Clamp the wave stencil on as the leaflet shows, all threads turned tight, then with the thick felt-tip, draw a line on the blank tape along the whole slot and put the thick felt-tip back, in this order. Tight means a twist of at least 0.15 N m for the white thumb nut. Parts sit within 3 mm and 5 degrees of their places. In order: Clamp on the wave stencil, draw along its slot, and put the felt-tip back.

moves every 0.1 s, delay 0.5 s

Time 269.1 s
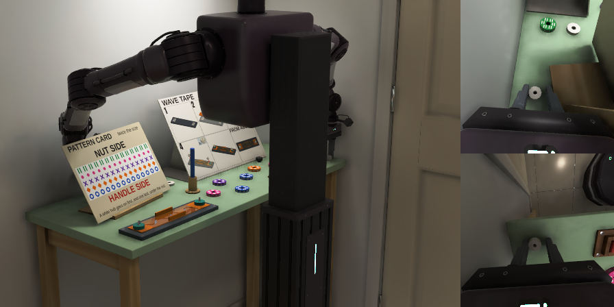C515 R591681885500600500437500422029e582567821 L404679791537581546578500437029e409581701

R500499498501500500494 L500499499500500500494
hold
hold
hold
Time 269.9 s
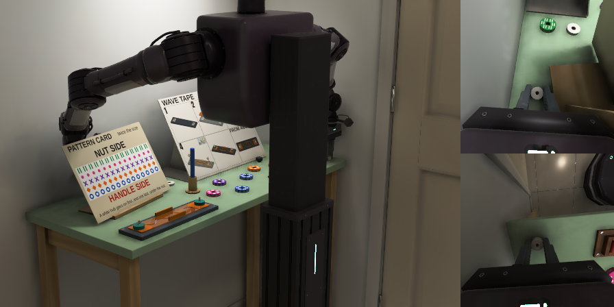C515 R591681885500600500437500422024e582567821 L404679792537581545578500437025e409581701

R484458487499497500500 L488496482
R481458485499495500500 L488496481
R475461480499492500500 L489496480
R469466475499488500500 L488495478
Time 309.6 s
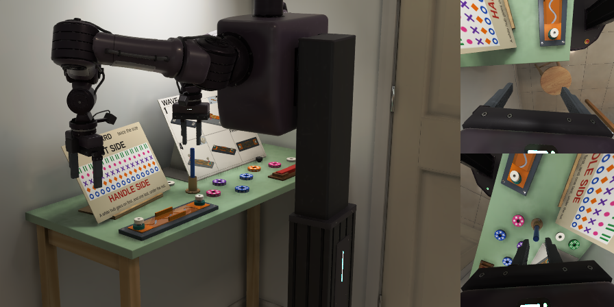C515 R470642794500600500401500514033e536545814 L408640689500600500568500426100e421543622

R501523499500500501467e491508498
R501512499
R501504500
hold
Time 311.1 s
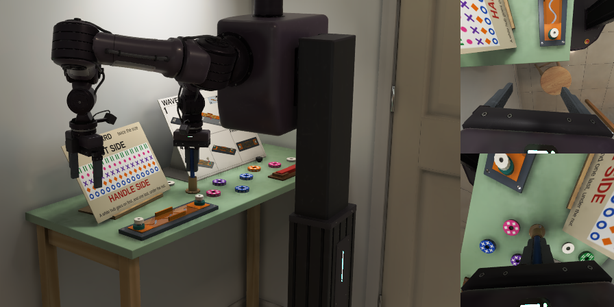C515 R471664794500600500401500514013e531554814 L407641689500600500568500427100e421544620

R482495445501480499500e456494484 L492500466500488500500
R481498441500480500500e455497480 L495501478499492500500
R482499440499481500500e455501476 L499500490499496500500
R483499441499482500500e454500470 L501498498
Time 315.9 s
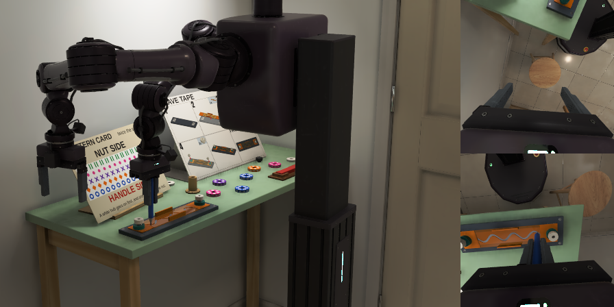C515 R447663712499600500437499422013e480556768 L400640659500600500591500457100e434551597

R500501515
R500501515
R502501513
R504501510
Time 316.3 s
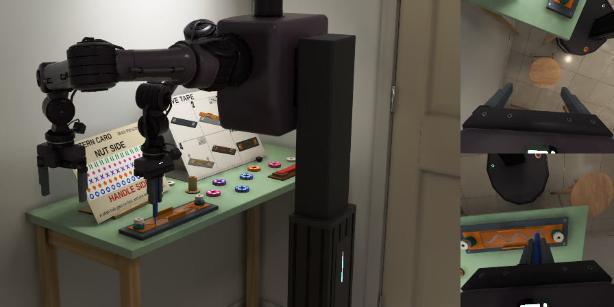C515 R449663714500600499437499422013e481556771 L400640659500600500591500457100e434551597

R506501507
R508501506
R511501504e501497502
R514501503
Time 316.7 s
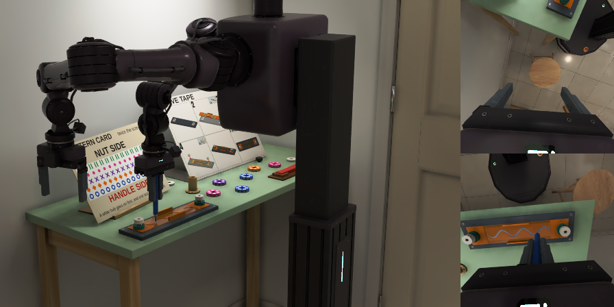C515 R449663720500600499437499422013e483555775 L400640659500600500591500457100e434551597

R515501502
R515501502
R513501503
R511501504
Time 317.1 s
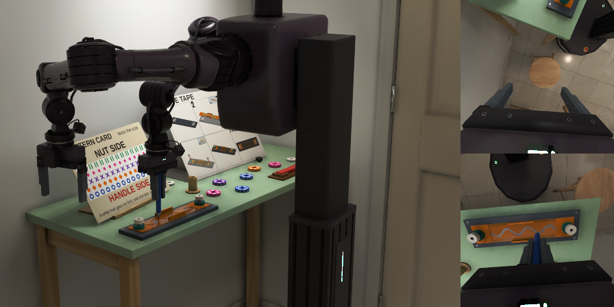C515 R452663723499600500437499422013e485554777 L400640659500600500591500457100e434551597

R507501506
R505501508
R503501511
R501501513
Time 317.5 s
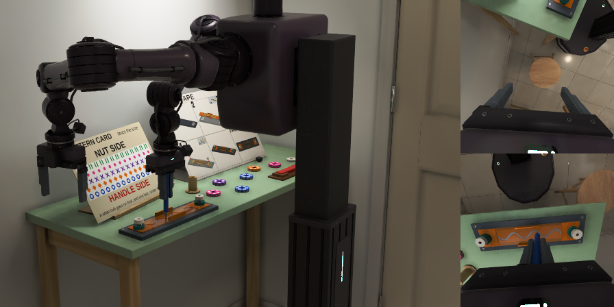C515 R457663723499600500437499422013e486554780 L400640659500600500591500457100e434550597

R500501514
R500501515
R501501512
R502501509
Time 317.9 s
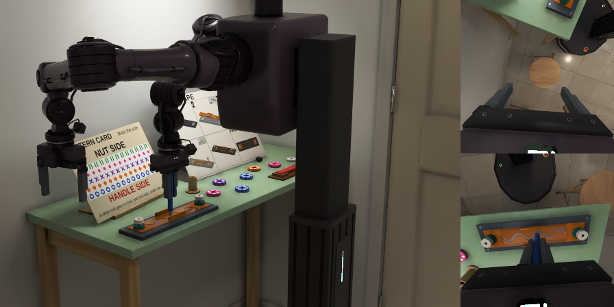C515 R459663726500600500437500422013e488553782 L400640659500600500591500457100e434550597

R505501507
R508501505
R512501503
R514501503
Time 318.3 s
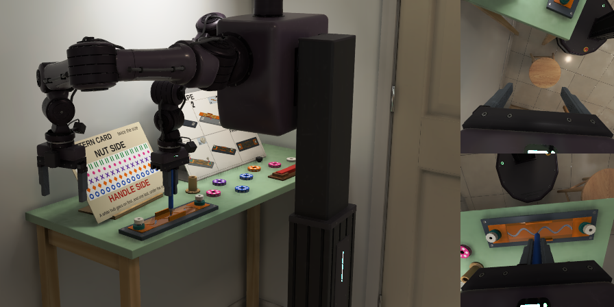C515 R458663732500600499437499422013e490553786 L400640659500600500591500457100e434550597

R515501502
R515501502
R512501502
R510501504
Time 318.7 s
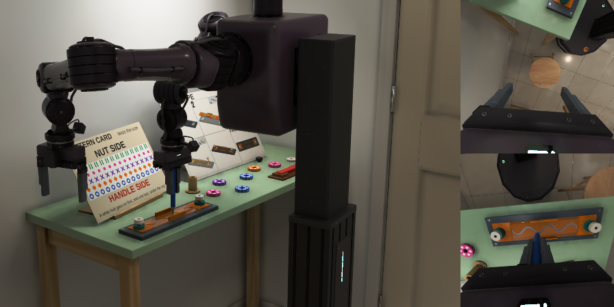C515 R461663734499600500437499422013e492552788 L400640659500600500591500457100e434550597

R507501506
R505501508
R502501510
R501501513
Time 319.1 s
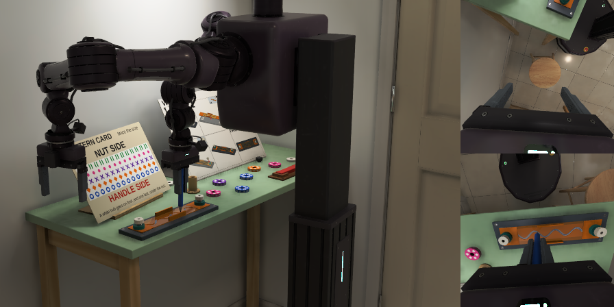C515 R466663735499600500437499422013e494552791 L400640659500600500591500457100e434550597

R500501514e504495504
R500501514
R500501512
R502501510
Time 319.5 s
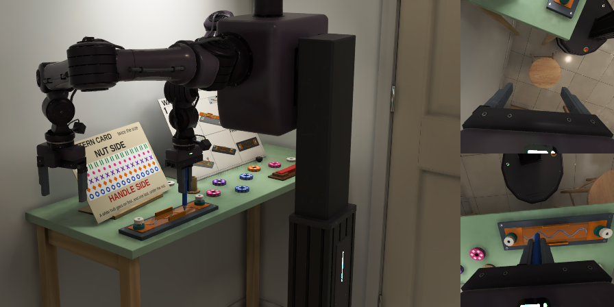C515 R468663738500600499437499422013e496552793 L400640659500600500591500457100e434550597

R505501507
R508501506
R512501504
R515501502
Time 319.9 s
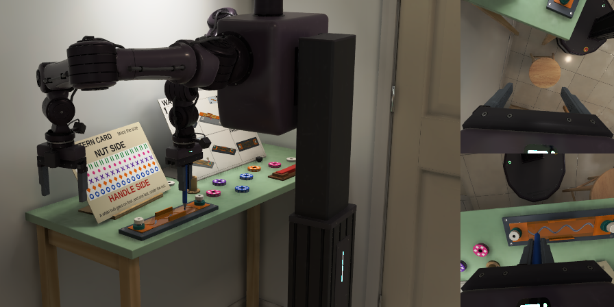C515 R468663743500600500437500422013e499550796 L400640659500600500591500457100e434550597

R511501501
hold
hold
R502490500
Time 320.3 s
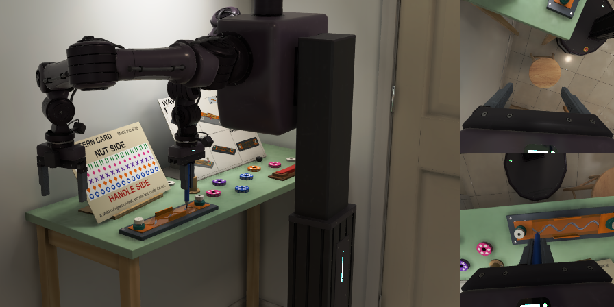C515 R470663746499600500437499422013e502549798 L400640659500600500591500457100e434550597

R502478500
R501470500
R501469503500502500500
R500477518500511500500
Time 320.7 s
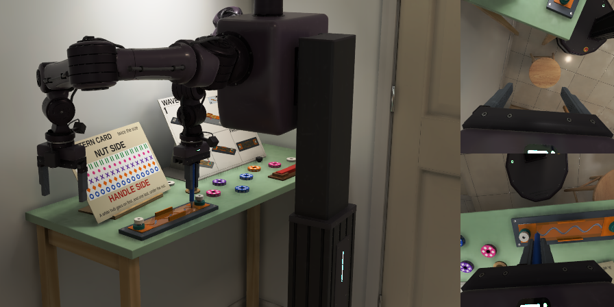C515 R473663746499600500437500422013e502549799 L400640659500600500591500457100e434550597

R499487535500519500500e527492517
R498493549499523500500e534494519
R498495556500524500500
R499497557500524500500
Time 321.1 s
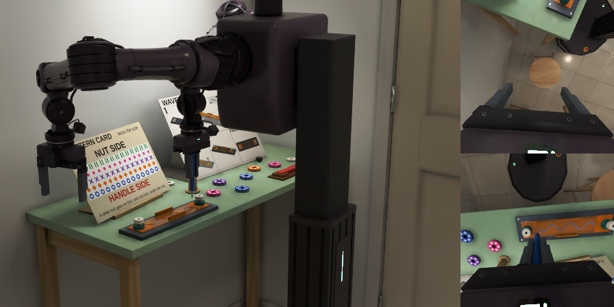C515 R473653747500600500437500422013e505545800 L400640659500600500591500457100e434550597

R499498556500524500500
R499500552501523500500
R499503546501521500500
R500508530500515500500
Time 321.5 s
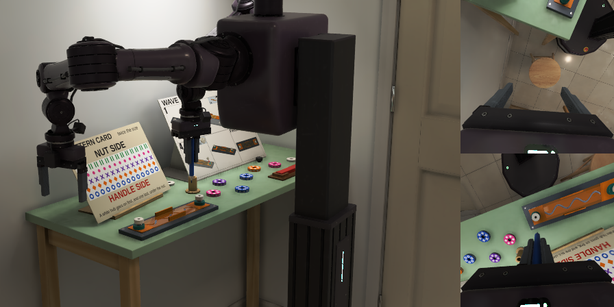C515 R472647767500600500415500448013e521540808 L400640659500600500591500457100e434550597

R500512514500508500500
R500514505501503500500e498513502
R501514500
R501513499
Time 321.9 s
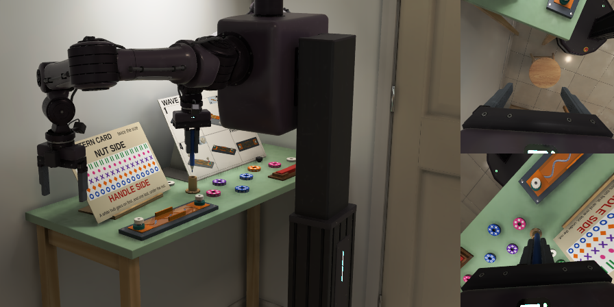C515 R471647790500600500402500481013e532542813 L400640659500600500591500457100e434550597

R501513500
R502515500
R501516500
R500515500e496513500
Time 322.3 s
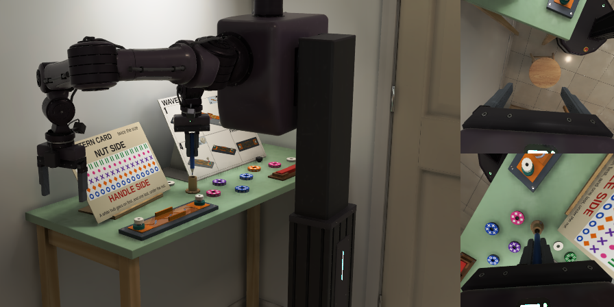C515 R471653794500600500401500489013e532547814 L400640659500600500591500457100e434551597

R501513500500500501527e500515501
R502508500e500511500
hold
hold
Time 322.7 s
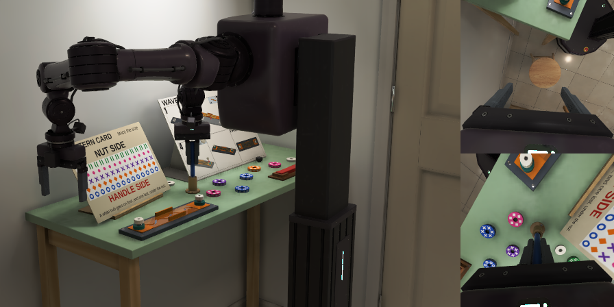C515 R471660794500600500401500488013e530551814 L400640659500600500591500457100e434551597

hold
hold
hold
hold
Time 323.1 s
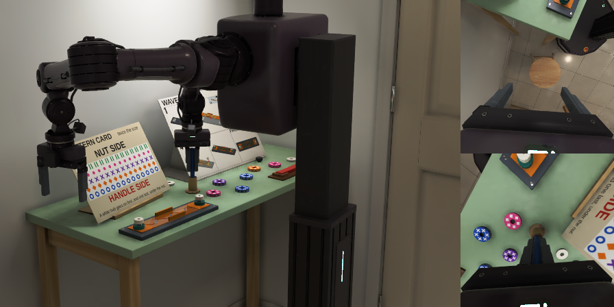C515 R471664794500600500401500488018e531555814 L400640659500600500591500457100e434550597

R501486500500500500520
R501471500
R501457500
R503448499500500500540
R509446493500500500540e514477500
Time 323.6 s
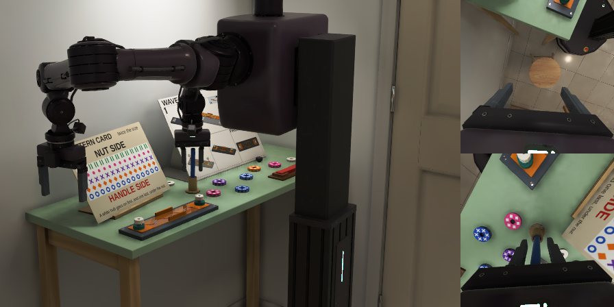C515 R471664794500600500401500488040e531555814 L400640659500600500591500457100e434550597

R518453486500500499530e516474499
R530471477e518480499
R538489471e520493501
R533498475e516500502
